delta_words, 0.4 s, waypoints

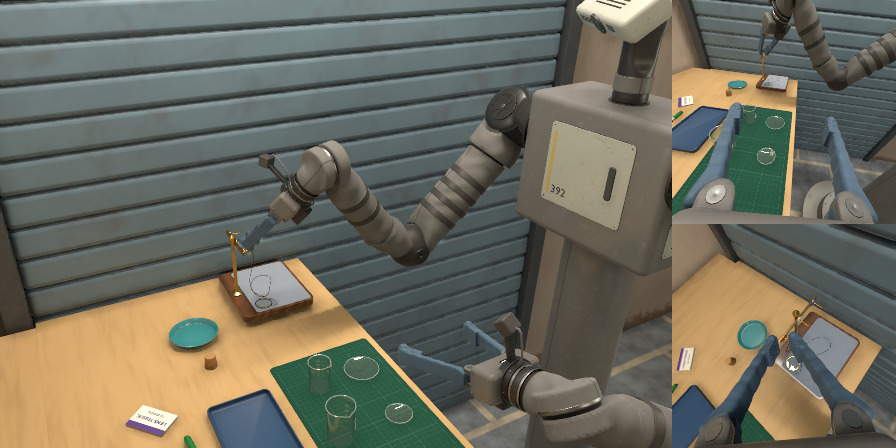R -180 589 1112, -64 74 19, 28 0 96, 16. L 168 601 775, -53 22 82, 84 7 53, 124. Camera 1581, 0 44 90, 100 0 0

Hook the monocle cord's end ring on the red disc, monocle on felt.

R right 0 open 1
